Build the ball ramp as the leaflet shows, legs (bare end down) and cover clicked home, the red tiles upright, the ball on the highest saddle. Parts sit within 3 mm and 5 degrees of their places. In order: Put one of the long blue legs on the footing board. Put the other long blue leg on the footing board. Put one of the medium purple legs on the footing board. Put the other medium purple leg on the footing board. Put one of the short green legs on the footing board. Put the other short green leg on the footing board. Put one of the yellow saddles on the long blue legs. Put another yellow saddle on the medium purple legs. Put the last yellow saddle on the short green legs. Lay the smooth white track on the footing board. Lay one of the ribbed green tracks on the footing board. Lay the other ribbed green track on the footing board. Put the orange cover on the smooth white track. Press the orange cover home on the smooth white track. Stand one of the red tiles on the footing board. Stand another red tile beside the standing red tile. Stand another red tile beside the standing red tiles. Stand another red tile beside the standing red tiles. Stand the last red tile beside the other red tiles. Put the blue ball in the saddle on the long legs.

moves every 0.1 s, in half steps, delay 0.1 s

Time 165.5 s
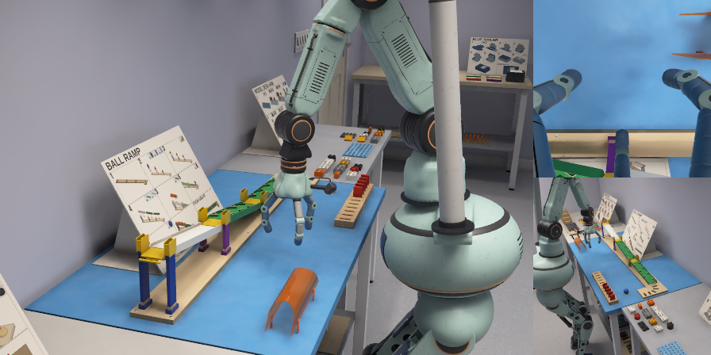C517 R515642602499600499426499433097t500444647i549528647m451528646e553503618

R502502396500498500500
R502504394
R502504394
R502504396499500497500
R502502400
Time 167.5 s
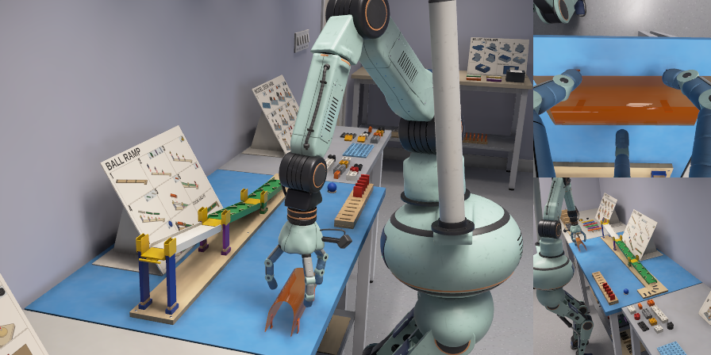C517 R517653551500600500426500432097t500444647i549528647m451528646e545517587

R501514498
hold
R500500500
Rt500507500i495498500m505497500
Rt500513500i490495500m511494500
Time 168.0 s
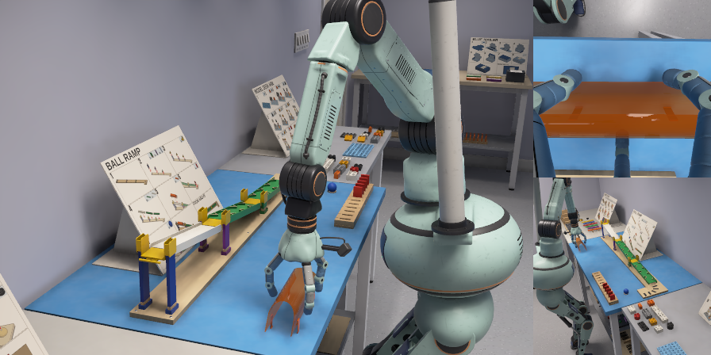C517 R517656551500600500426500433097t500444647i549528647m451528646e544519586

Rm511494500
Rt500511500i490494500m510494500
Rt500502500i497498500m503498500
Rt500504499i494496499m507496499
Rt500507498i490495498m511493498
Rt500508498
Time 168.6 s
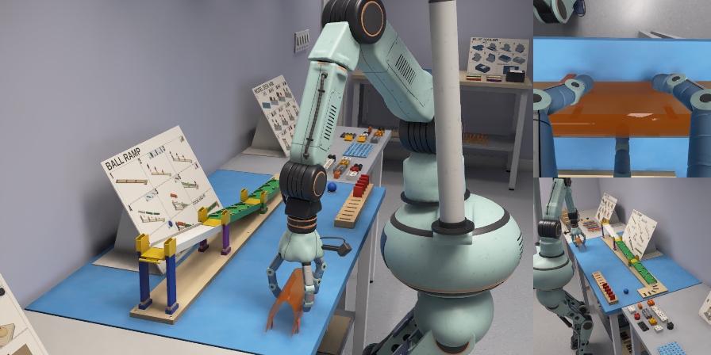C517 R517656551500600500426500433073t500456647i539522647m461523647e544519586

Rt500510498i489496498m514491497
Rt500510498m514490497
Rm515490497
Rt500506499m513492497
Rt500505500i493500499m511493498
R499498502t500503500i495502499m508494498
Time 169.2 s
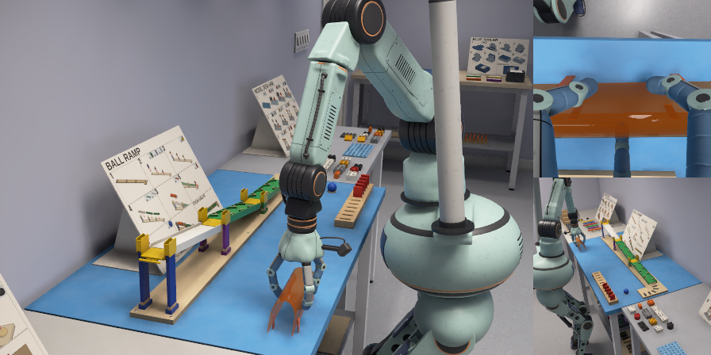C517 R517656551500600500426500433063t500462645i534518646m463521646e544519586

R494480504t500502500m507494499
R486460509t500501500i497503500m506495499
R467446526497500503500i498503500m506496499
R445438543494502504500i499499500m507497499
R432438553494502504500
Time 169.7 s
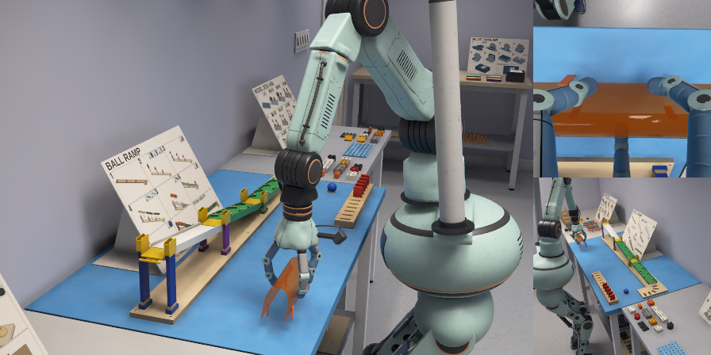C517 R513649553499600499426498432065t500461646i534520646m462521647e546515591

R428440554495502507500
R425440555495502507500
R427440556495502507500i496501500
R425440555495502507500
R425442557495502507500
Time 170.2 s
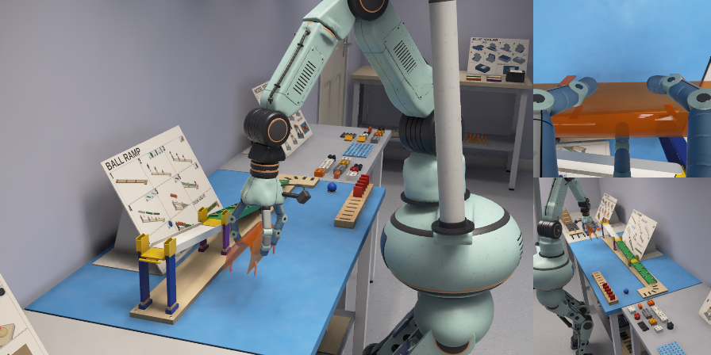C517 R494632568494600493425491434065t500461646i535518646m462522647e548508606

R422448558493502506500
R422460558493502508500i496502499m506495499
R422484558495502509500
R427506556495502507500
R442514544496500505500
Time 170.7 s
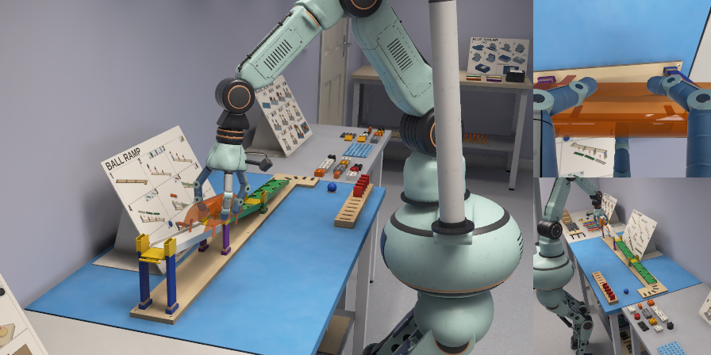C517 R473620584487598487425482436065t500461646i534519646m462521647e546508615

R463510529499500504500
R481506516499502504500m507495499
R491504507
R497502503
Rt500503499m508495498
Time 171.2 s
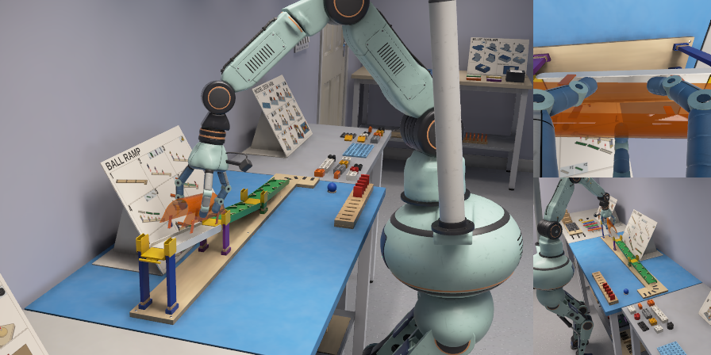C517 R463623591484598485425478437066t500461646i534519646m461521647e541511618

R500500500t500504499i495500499m510494498
Rt500505499i494500499m512493498
R501502498t500506499i492499499m515491497
R497508492505498504500i491499499m514491497
R492516486508496507500
R494516487i492500499
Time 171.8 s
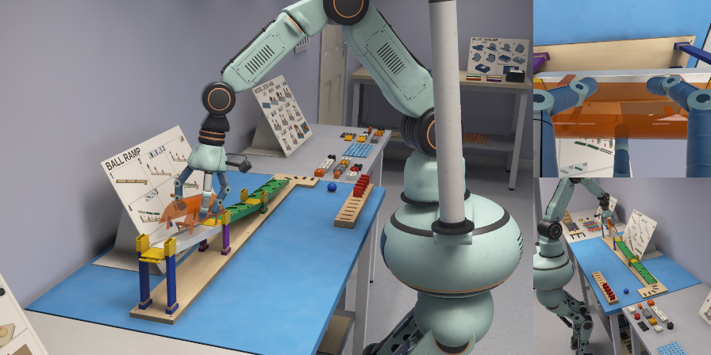C517 R462624591483598486426478437066t500461646i534519646m460522647e541512617

R498512495t500505499i493501499m513492498
R496506500t500504499i494502499
R492504503m512493498
R493502502500502500500
R496502500i495497499m513493498
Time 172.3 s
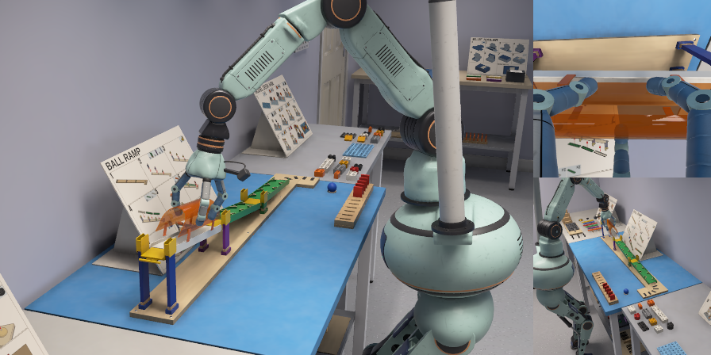C517 R461626589481597488427478435066t500461646i533519646m459522647e539513616

R498504499t500505499i494497499m514493498
R497508501499500497500
R496510500498498493500
R494510500495496490500
R494512498496496488500i494500499m513492498
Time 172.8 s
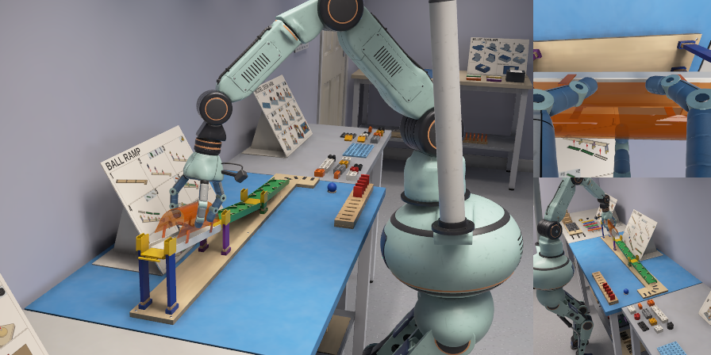C517 R460628589484598487426479436066t500461646i534517646m460522647e537515616

R496514499497498490500t500505499i495502499m512493498
R499512497t500504499i496503500
R501514496i497504500m511493498
Ri496504500
Rt500505499i495503500m512492498
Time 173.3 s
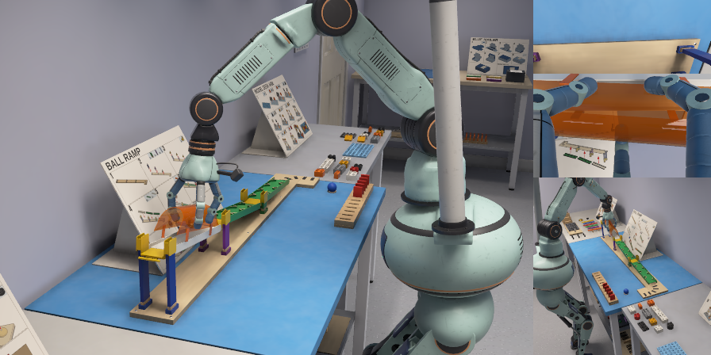C517 R459629589489598485426482435065t500461646i533516645m460522646e534517616

Rt500506499i493502499m513491498
Rm514490498
Ri492502499
R501504498503500499500t500506499i493503500
R503498497504500500500m513490498
R505492498506502500500
R504488500507502503500
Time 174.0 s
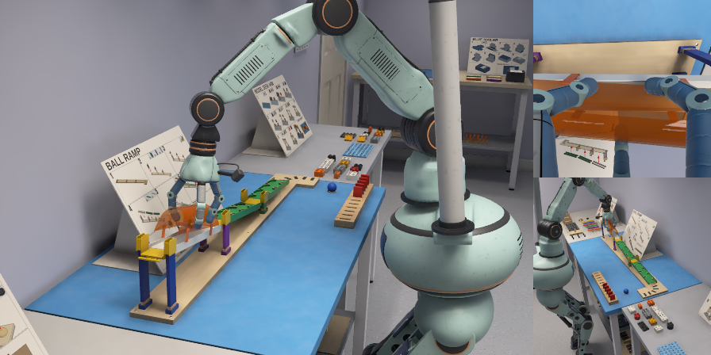C517 R460629589489599487426483435065t500462646i532517646m459522646e535517615

R504484500507502503500t500504499i496499499m514493498
R506484500507502503500i497499499m514494498
R506486500507502503500t500503499m513494498
R504486500507502503500i496501499m511493498
hold
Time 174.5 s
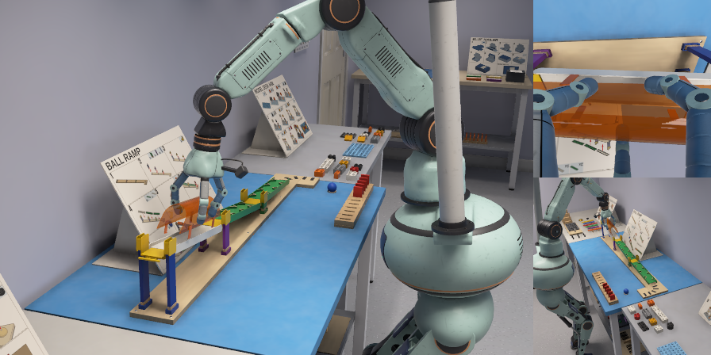C517 R461625589486599494425485436065t500462646i533516646m460523647e538514614

Ri494501499m511492498
Rt500505499i493500499m513491498
Rt500506499
Ri493500499
R502506501499502502500
R502512501498504506500t500505499i494501499
